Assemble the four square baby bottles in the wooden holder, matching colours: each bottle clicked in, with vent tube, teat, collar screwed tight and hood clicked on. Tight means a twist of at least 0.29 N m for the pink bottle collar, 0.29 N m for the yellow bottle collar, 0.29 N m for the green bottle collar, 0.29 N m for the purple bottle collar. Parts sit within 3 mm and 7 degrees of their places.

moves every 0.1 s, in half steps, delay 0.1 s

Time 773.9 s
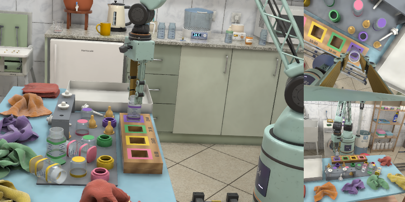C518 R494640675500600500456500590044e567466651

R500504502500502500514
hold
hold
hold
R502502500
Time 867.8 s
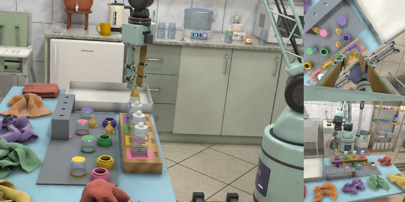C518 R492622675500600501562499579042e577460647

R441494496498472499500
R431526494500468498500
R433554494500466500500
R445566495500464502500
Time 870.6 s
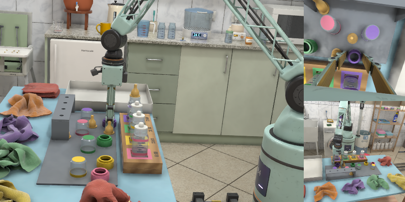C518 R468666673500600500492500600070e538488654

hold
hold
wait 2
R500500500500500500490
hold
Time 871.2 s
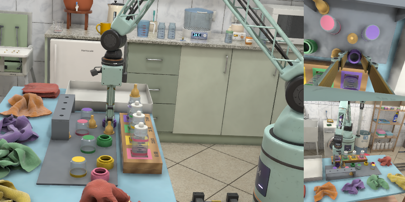C518 R468666673500600500492500600056e538488654

hold
hold
hold
R500488500
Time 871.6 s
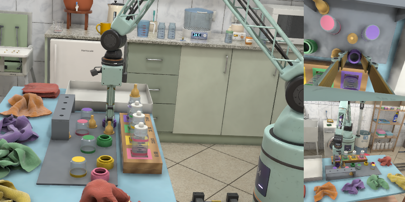C518 R468666673500600500492500600056e538488654

R500470500
R500440500
R500418500
R502412500500494498500
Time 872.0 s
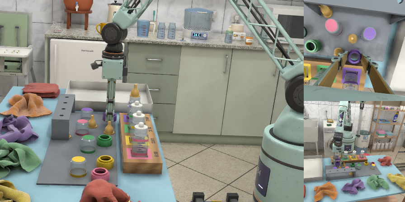C518 R468657673500600500492500600056e542484653

R502422500500488498500
R502434501500478498500
R504442501500468498500
R506446501500462498500
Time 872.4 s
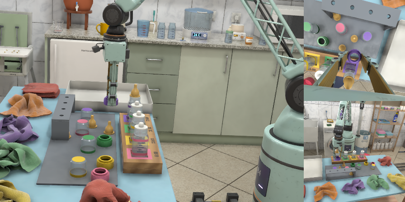C518 R469640673499600500480500598056e552476650

R508448500500462500500
R515448501500462500500
R519450502500462498500
R523450503500464498500
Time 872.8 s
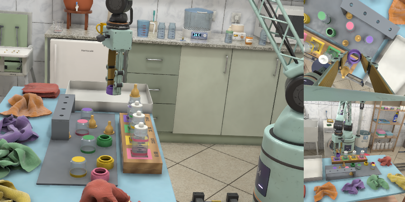C518 R471629673499600500452500588056e559470649

R527452502500464498500
R533456502500462498500
R538464503500462498500
R544472504500464498500
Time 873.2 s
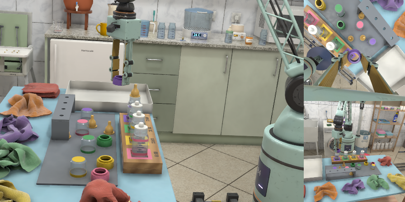C518 R478619674499600500429500570056e569465647

R550480504500464498500
R550488504500464498500
R546498503501468498500
R535510502501480498500
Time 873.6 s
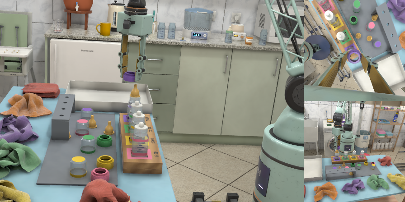C518 R489615674499600499412499548056e578460646

R525514500500490498500
R513510501500496498500
hold
R500500500
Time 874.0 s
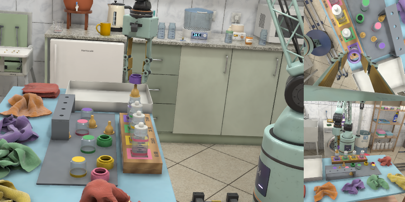C518 R493617675500600500409500541056e581458646

hold
R500502500
R500510500
R498522500
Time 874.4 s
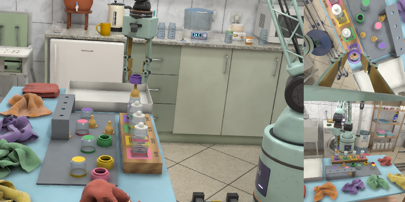C518 R493618675500600500409500541056e580459646

R499538502
R500552502
R500552500
R500542500
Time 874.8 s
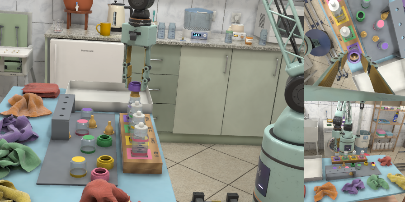C518 R493627675501600499409501541056e576461648

R500530500
R500526500
R502520500
R500516500
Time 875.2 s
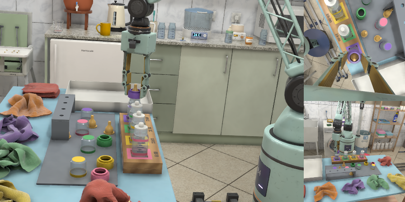C518 R493634675500600500409500541056e571464649

hold
hold
R500506500
R500508500500504500500
R498508500500526500500
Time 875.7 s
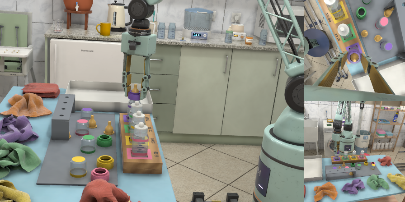C518 R493634675500600500409500542056e570464650

R498508500500550500500
R500508500500566500500
R500508500500576500500
R498508500500580500500
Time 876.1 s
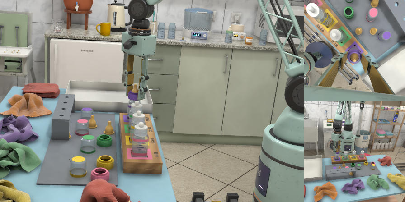C518 R493635675500600500432500573056e570464650

R498508500500580500500
R498508500500580500500
R498508500500580500500
R498508500500580500500
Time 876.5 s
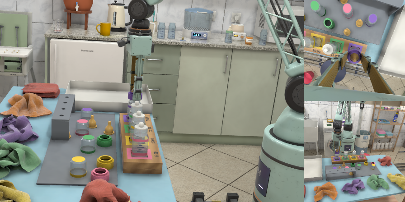C518 R493635675500600500486500599056e570464650

R498508500500580500500
R498506500500580500500
R498506500500580500500
R498506500500582500500
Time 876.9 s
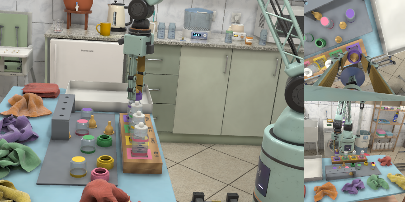C518 R493635675500600500545500589056e570464650

R498506500500582500500
R498506500500580500500
R498506500500580500500
R498506500500580500500
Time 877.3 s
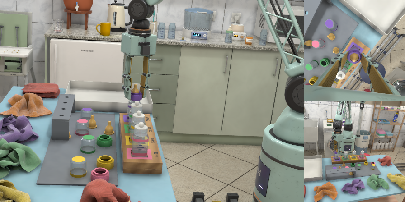C518 R493635675500600500588500548056e570464649

R498506500500580500500
R499506502500580500500
R499506502500580500500
R500504500500580500500
